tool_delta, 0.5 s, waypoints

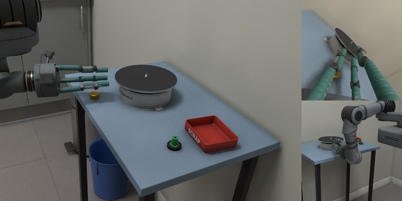R -117 405 863, 97 -2 23, -2 -100 -1, 34. Camera 477, 4 48 87, 100 -7 0

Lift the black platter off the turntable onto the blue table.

R499491513501500500500
